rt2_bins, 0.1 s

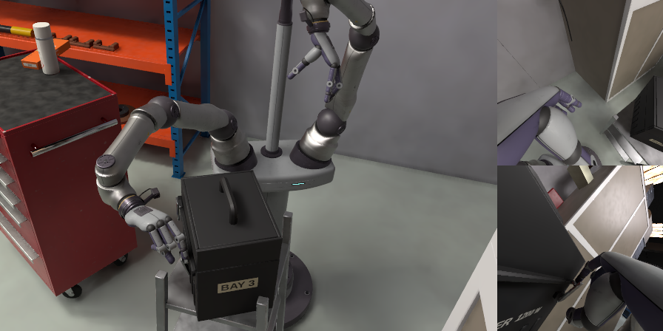R 695 -384 1029, 59 41 -70, 57 41 72, 23, tips 17 21 137, 25 84 139, 5 36 98, -11 31 88. L 304 11 1273, 12 -43 -90, -56 -77 30, 106, tips 17 12 136, 28 -115 137, 5 -116 138, -18 -116 134. Camera 1418 -355 1825, -79 15 -59, 14 99 6

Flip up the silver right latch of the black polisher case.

0 129 122 125 128 128 128 206 128 128 128 128 128 128 128 128 128 128 128 128 128 128 128 128 128 128 0 128 128 128 128 128 128 128 128 128 128 128 128
